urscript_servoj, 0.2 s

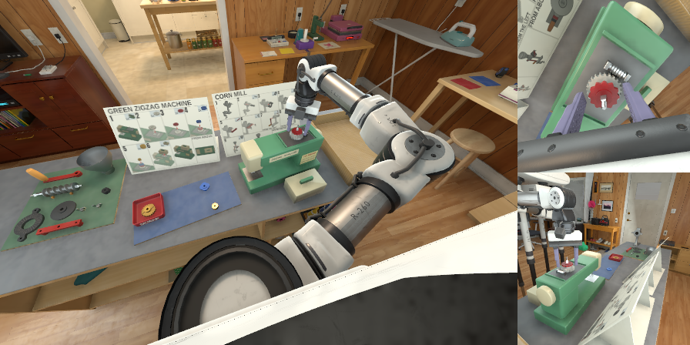R joints 77 100 -89 84 -80 91 -134, 719 -323 228, 1 0 -100, -62 -79 -1, 56. Torso joints 649. Base. Camera 241 -21 672, 57 -17 -80, -29 -96 0
servoj([1.3370, 1.7525, -1.5615, 1.4638, -1.3880, 1.5934, -2.3433])
rq_move(125)
set_torso([0.649])
set_base([0.000, 0.000, 0.0000])

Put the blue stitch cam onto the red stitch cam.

servoj([1.3348, 1.7750, -1.5414, 1.4516, -1.3685, 1.6174, -2.3482])
